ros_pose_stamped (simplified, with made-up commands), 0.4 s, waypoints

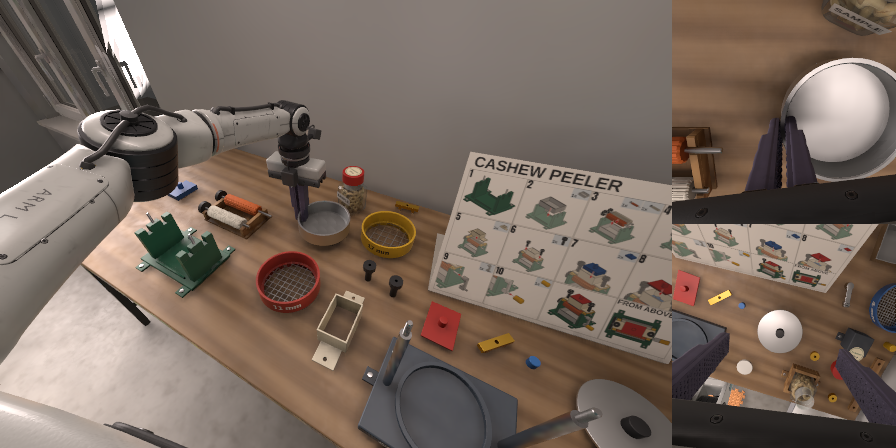R 430 -379 336, 0 0 -100, 0 -100 0, 128. L 637 272 44, 0 0 -100, -5 -100 0, 6. Base. Head 17 43. Camera 150 25 515, 70 22 -68, 30 -96 0
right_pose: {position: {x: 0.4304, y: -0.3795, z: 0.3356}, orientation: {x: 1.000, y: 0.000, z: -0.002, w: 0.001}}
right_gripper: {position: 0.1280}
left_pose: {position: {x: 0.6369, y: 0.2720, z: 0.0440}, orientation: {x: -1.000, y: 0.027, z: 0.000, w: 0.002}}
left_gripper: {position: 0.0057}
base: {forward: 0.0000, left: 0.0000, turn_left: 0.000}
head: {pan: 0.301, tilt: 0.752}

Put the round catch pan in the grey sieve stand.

right_pose: {position: {x: 0.4299, y: -0.3797, z: 0.3359}, orientation: {x: 1.000, y: 0.000, z: -0.002, w: 0.001}}
left_pose: {position: {x: 0.6355, y: 0.2697, z: 0.1351}, orientation: {x: -1.000, y: 0.028, z: 0.001, w: 0.000}}
left_gripper: {position: 0.0000}
